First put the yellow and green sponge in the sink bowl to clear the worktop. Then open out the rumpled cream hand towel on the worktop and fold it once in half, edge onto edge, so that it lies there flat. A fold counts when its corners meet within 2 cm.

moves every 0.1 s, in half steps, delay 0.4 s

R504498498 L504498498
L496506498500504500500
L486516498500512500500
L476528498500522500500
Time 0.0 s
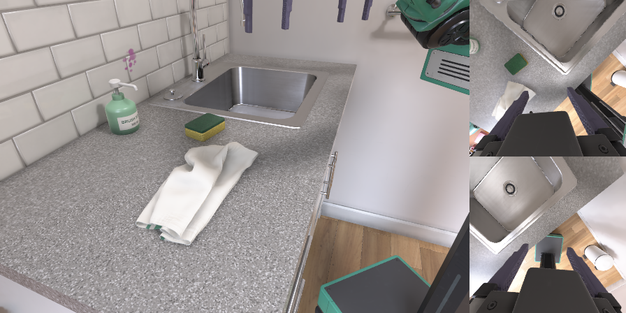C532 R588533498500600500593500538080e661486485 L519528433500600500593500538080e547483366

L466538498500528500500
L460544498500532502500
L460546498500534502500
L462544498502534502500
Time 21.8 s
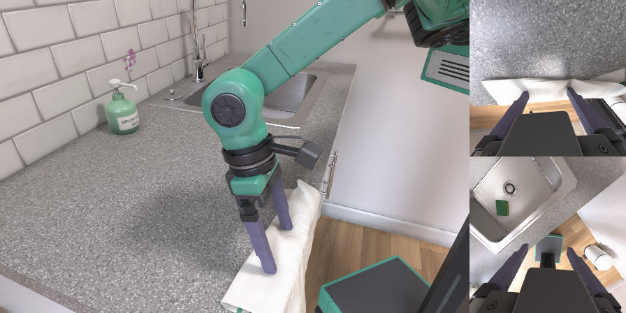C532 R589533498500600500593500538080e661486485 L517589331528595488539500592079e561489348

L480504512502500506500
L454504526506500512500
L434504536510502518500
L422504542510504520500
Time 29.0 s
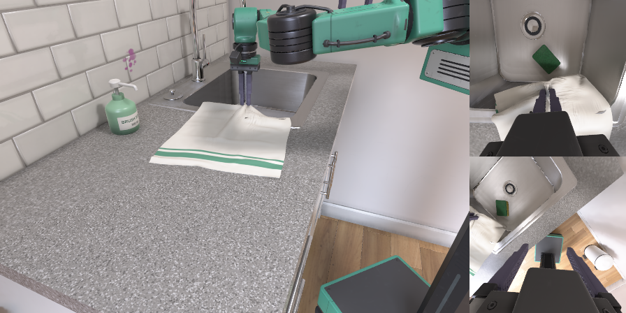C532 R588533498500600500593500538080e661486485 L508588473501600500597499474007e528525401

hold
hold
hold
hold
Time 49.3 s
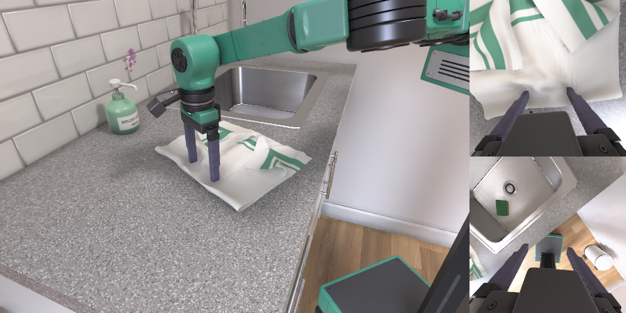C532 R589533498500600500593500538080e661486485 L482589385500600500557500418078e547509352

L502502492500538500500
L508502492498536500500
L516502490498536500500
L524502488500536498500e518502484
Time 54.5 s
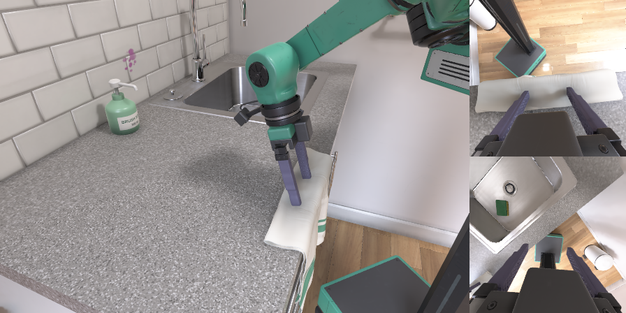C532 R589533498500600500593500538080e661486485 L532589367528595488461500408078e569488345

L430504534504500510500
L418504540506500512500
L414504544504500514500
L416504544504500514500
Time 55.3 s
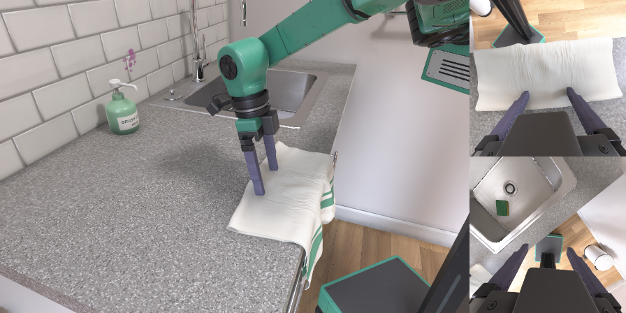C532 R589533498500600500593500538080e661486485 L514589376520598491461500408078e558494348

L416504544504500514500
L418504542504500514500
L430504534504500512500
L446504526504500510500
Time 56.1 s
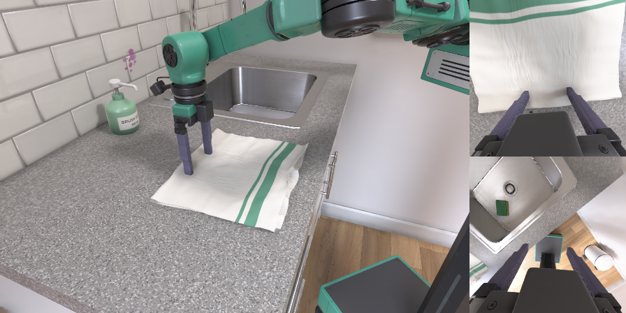C532 R589533498500600500593500538080e661486485 L478589393503600499461500408078e539506362

hold
hold
L500482498
L500456498
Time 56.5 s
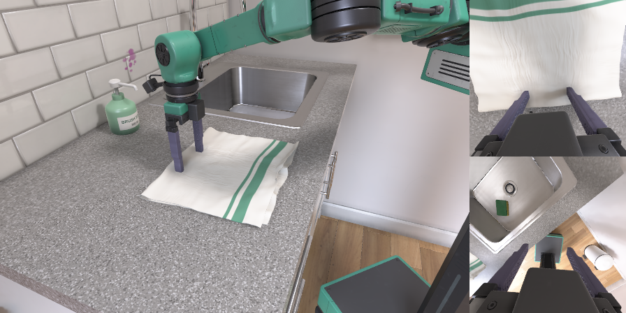C532 R589533498500600500593500538080e661486485 L474589395501600500461500408078e538508364

L504428498
L512414496
L532420480
L554436466
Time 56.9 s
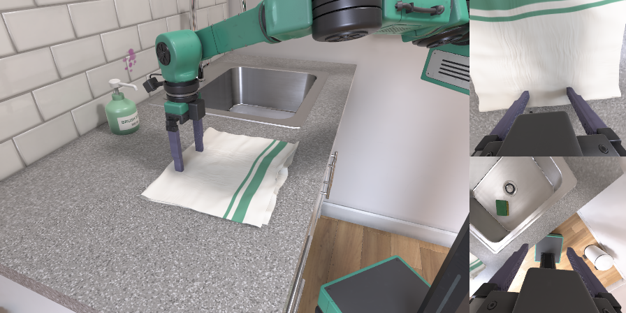C532 R589533498500600500593500538080e661486485 L474588395500600500461500408078e538507363

L570454456e556478448
L580470452
L582476450
L582476450
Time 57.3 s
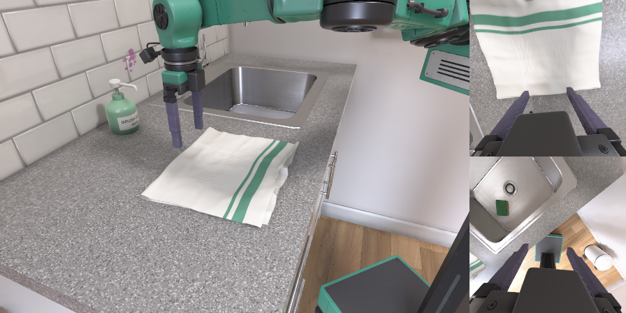C532 R588533498500600500593500538080e661486485 L477572394500600499461499408078e543503358

L580476452e574498460
L576476454e566550456
L560482464e538618462
Re498502500 L542490474e510654484
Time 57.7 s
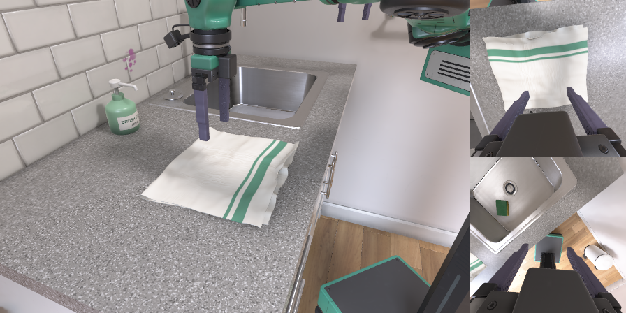C532 R589533498500600500593500538080e661486485 L492564384499600499461499408078e558498347

L522496484e494608502
hold
hold
L506498502
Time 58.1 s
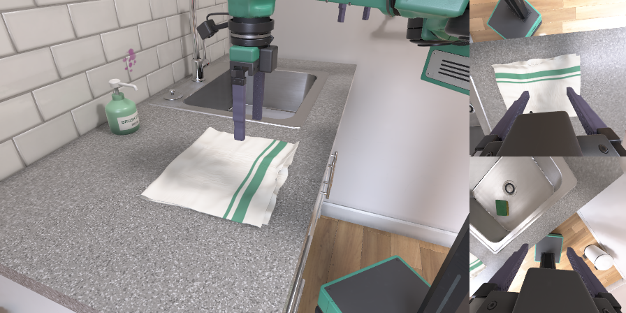C532 R589533498500600500593500538080e661486485 L508559375499600500461499408078e572509337

L504498498
L494500478e498514502
L482504456e498528504
L474508438e498522504
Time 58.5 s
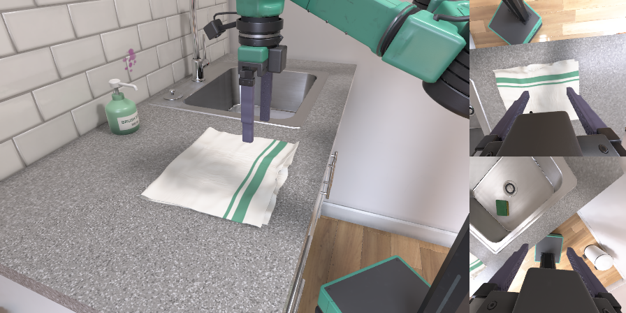C532 R588533498500600500593500538080e661486485 L510559373500600500461499408078e572523337

L468508426
L474506432e498484498
L482504450e504470494
L490500472
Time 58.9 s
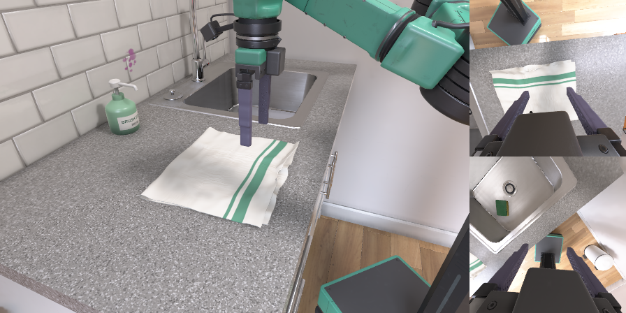C532 R589533498500600500593500538080e661486485 L508559368500600500461500408078e571526338

L498498490
hold
hold
hold
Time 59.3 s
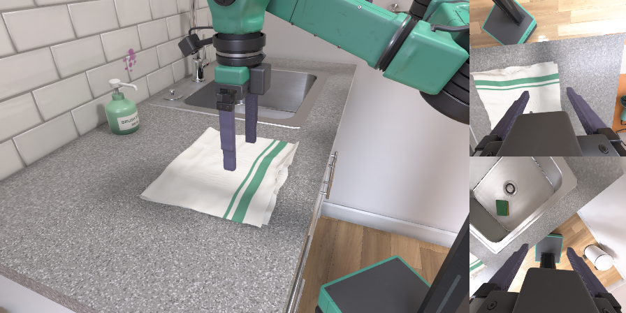C532 R588533498500600500593500538080e661486485 L502561355501600500461500408078e572523337

hold
hold
hold
hold
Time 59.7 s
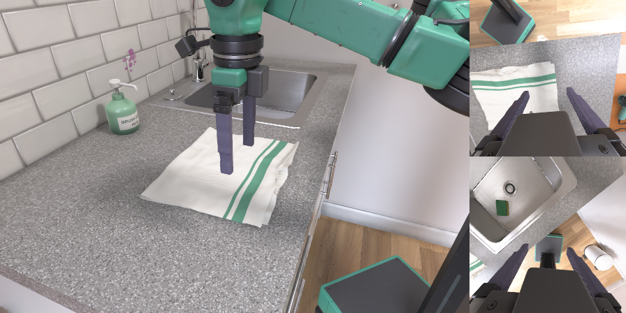C532 R589533498500600500593500538080e661486485 L502561353500600500461500408078e572522337

hold
hold
hold
hold
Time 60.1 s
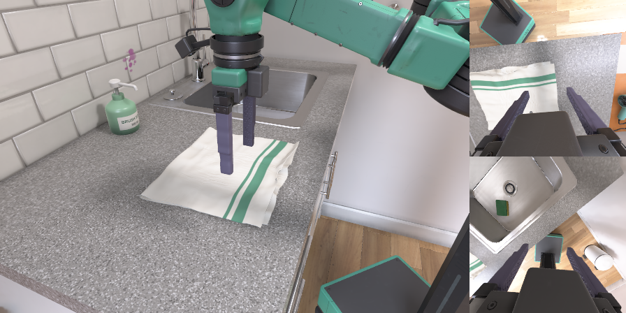C532 R589533498500600500593500538080e661486485 L502561353500600499461500408078e572522337

hold
hold
hold
hold
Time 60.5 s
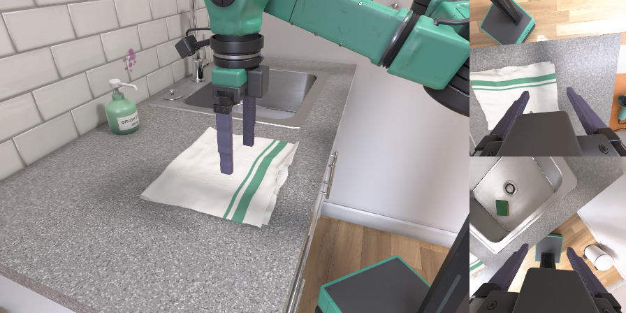C532 R589533498500600500593500538080e661486485 L502561353500600499461500408078e572522337

done
